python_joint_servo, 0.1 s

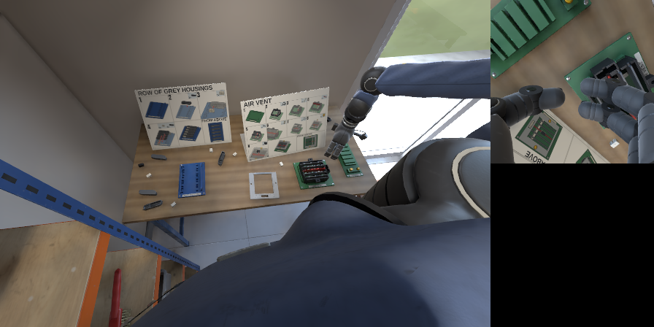R joints 87 94 -117 114 -63 -9 -13, 415 -655 948, -2 5 -100, -51 86 5, 16, tips 0 -20 159, 15 18 160, -15 18 160. Torso joints 918. Camera 114 -43 1720, 47 -24 -85, -47 -88 -1
arm.servo_j([1.523, 1.633, -2.037, 1.997, -1.104, -0.158, -0.225])
arm.gripper.move(0.016)
arm.move_thumb(0.000, -0.020, 0.159)
arm.move_index(0.015, 0.018, 0.160)
arm.move_middle(-0.015, 0.018, 0.160)
torso.move(0.918)

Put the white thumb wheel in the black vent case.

arm.servo_j([1.562, 1.637, -2.061, 1.939, -1.104, -0.127, -0.123])
